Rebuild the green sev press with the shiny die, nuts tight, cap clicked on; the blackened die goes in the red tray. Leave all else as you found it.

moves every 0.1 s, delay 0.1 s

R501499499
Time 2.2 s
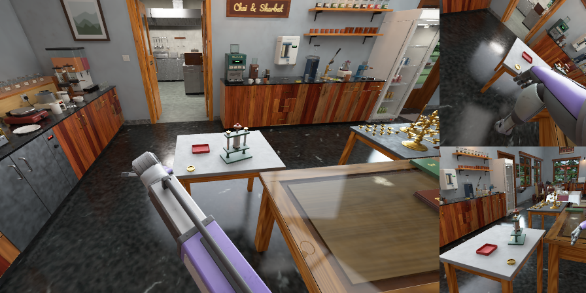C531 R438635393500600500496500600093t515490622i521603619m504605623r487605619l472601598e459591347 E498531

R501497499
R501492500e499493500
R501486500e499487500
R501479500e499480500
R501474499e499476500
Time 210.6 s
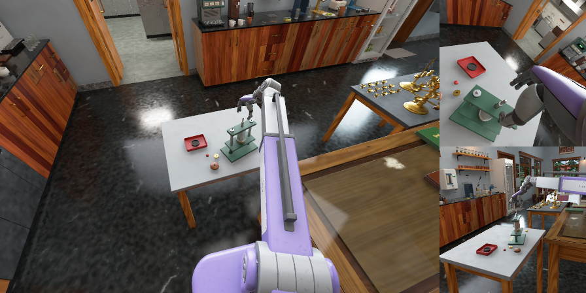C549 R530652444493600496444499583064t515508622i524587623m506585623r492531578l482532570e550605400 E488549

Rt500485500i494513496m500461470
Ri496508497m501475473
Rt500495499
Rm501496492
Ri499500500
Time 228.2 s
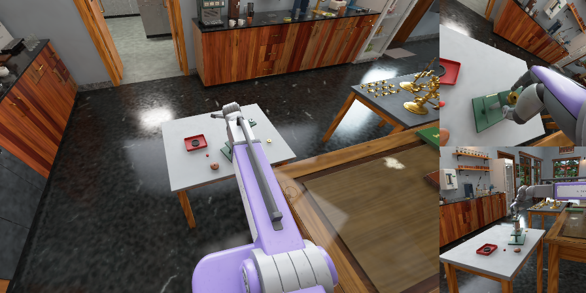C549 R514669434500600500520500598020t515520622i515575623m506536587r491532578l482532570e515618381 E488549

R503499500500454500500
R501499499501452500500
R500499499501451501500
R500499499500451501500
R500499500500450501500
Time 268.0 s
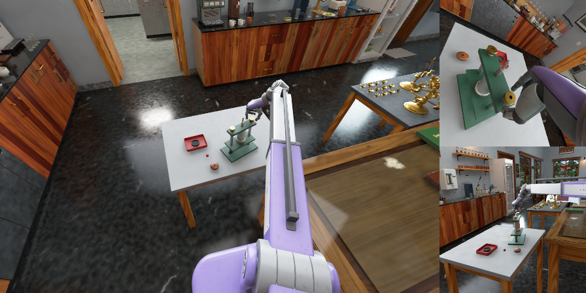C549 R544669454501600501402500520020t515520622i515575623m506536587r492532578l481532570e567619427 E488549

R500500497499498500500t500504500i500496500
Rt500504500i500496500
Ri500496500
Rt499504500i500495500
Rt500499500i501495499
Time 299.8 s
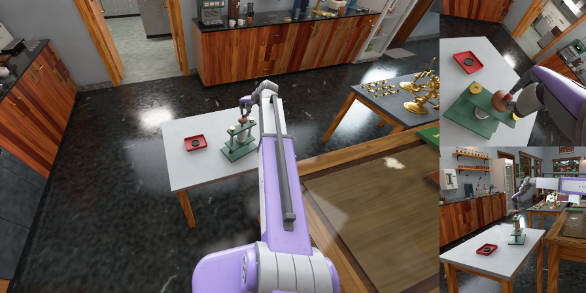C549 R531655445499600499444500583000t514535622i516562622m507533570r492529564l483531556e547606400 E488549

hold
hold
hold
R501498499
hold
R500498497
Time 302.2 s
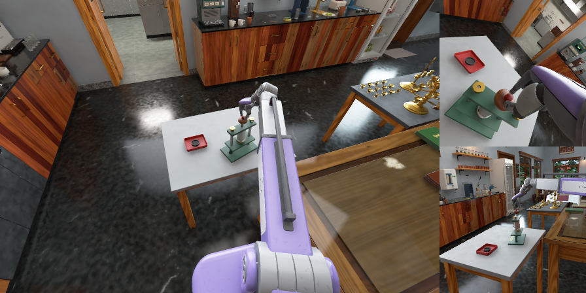C549 R530657444499600499444500583003t515531622i515566623m507533570r492529565l483531557e547608398 E488549

R501491500i500504500m500502511r499501509l500499508
R500484500m500501506l500501508
R495484504m500501504r499503507l500502507
R492488510m500501503
R491497511500500499500
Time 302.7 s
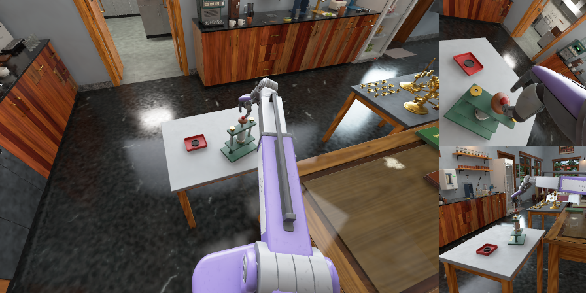C549 R529652445499600499444500583014t515523622i515571623m507534580r491531576l482532567e546604399 E488549

R492503510m500501503r500500501l500501502
Rm499501503r500500501l500500502
R498501501501500500500m499501503
R500499499m500501503
Rl500500501
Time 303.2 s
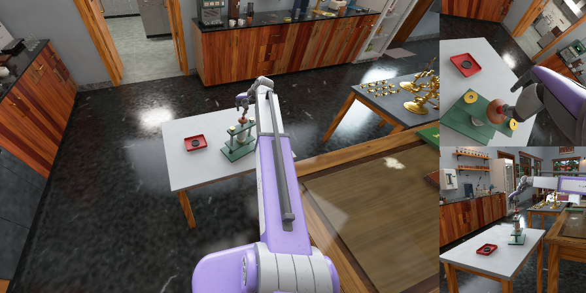C549 R527652449501600500444500583015t515523622i515571623m506536585r491531578l482532570e543604403 E488549

Rm500501502
R501499499m500500501
hold
R501500499
R501502499
R501504499
R501504499
R501504499
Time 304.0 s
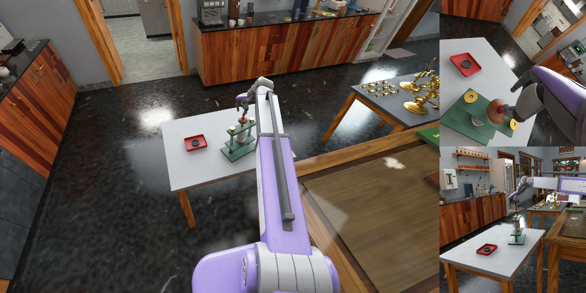C549 R527653449500600500444500583015t515523622i515571623m506536587r491531578l482532570e544605403 E488549

R501506499t499500500
R501507499
R500508500
R500510500
R500511501t500498501
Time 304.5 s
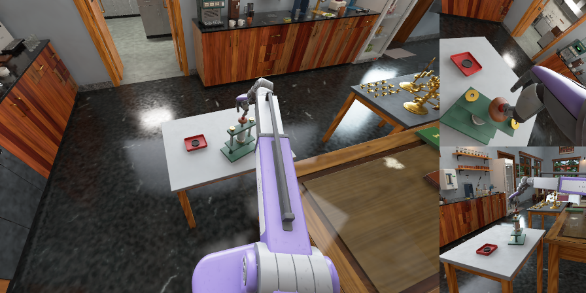C548 R527654449501600500444501583014t515525621i515571623m506536587r491531578l482532570e543606404 E488549

R500512501
hold
Rt501497502
hold
Rt501497503
hold
R501509501t502496503
R501506501
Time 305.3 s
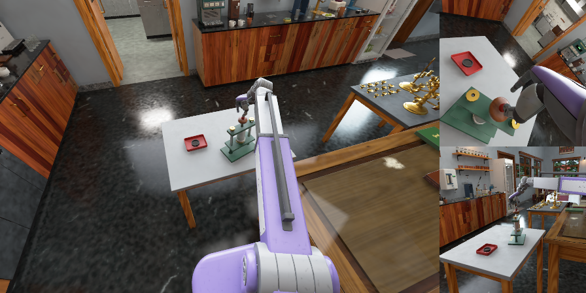C548 R527654449501600499444502583014t514525621i515571623m506536587r491531578l482532570e543606404 E488549

R501503501
R500500501
R500498500
R501496500
R501496499
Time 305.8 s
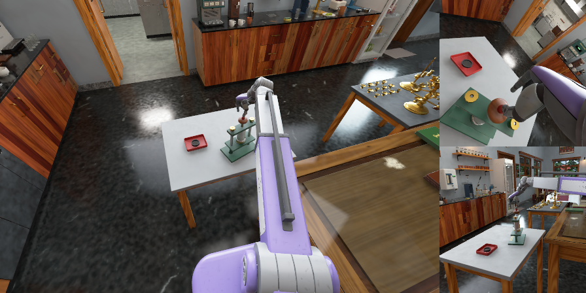C549 R527653449501600499444501583017t516522623i515571623m506536587r491531578l482532570e543605403 E488549

Rt499501499
Rt499502499
Rt499502499
hold
R501493499
R501483499
R502470497
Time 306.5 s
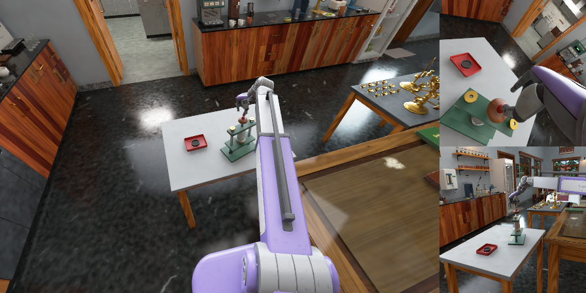C549 R527652449500600500444500583016t515523622i515571623m506536587r491531578l482532570e544604403 E488549

R504460494
R508455488t500496499i500504500
R512456482t500493499i500508500
R515462478t500490500i500510500
R515472479t500489500i500511500
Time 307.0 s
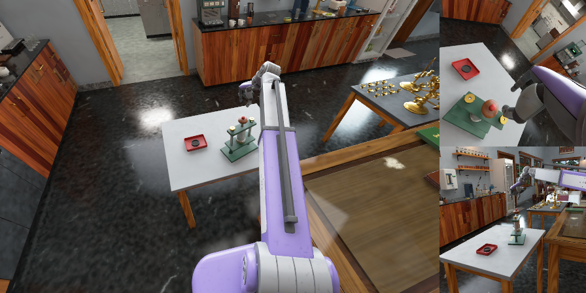C549 R530633445501600500444500583020t515520622i515575623m507536587r491531578l482532570e546588399 E488549

R511483484t500489500i500511499
R505492492t500489500i500511499
Rt500488500i500511498
Rt500488500i500510498
Ri500507498
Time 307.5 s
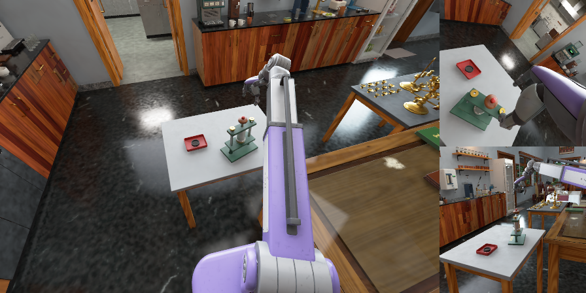C549 R534625439500600500444500583046t515503622i515592622m507536587r491531578l482532570e550581393 E488549

hold
hold
hold
hold
hold
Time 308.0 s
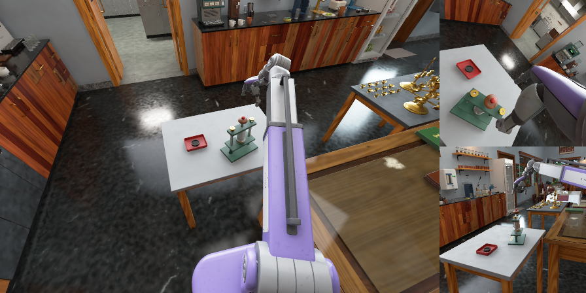C549 R534625439500600500444500583057t515495622i515599620m507536587r491531578l482532570e550581393 E488549

hold
hold
hold
hold
hold
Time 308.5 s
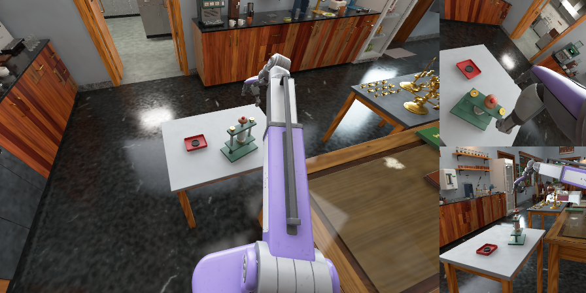C549 R534625439500600500444500583057t515495622i515599620m507536587r491531578l482532570e550581393 E488549

done
